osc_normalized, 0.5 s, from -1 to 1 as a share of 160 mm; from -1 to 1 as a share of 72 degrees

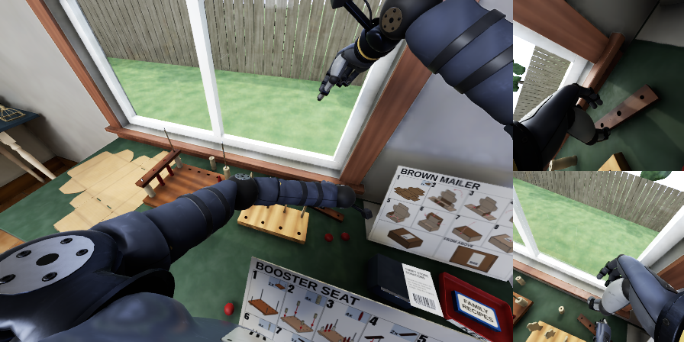R 646 72 492, -1 38 -92, 99 11 3, 25, tips 15 19 124, 15 74 125, 6 43 74, -10 40 66, -22 39 60. L 631 -44 60, 6 28 -96, -99 11 -3, 47, tips 15 -16 124, 24 -78 125, 6 -78 125, -10 -40 66, -21 -39 60. Base. Head 24 46. Camera 124 33 679, 64 29 -71, 41 -91 0

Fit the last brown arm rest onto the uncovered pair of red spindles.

[0.000, 0.000, 0.000, 0.000, 0.000, 0.000, 0.47, 0.000, 0.000, 0.000, 0.000, 0.000, 0.000, 0.000, 0.000, 0.000, 0.000, 0.000, 0.000, 0.000, 0.000, 0.000, -0.003, 0.010, -0.032, 0.003, 0.001, -0.002, 0.01, 0.000, 0.000, 0.000, 0.000, 0.000, 0.000, 0.000, 0.000, 0.000, 0.000, 0.000, 0.000, 0.000, 0.000, 0.000, 0.000, 0.000, 0.000, 0.000, 0.000]
